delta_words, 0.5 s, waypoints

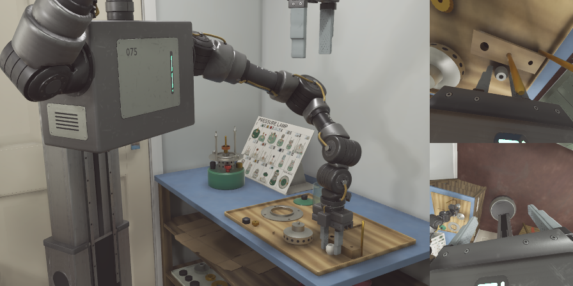R 158 32 784, 0 100 0, -53 0 -85, 110. L 323 615 1259, 0 100 -1, 58 -1 -82, 37. Base. Camera 639, 0 23 97, 100 2 0

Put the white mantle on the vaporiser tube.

R right 0 L up 1 close 9 B500500500
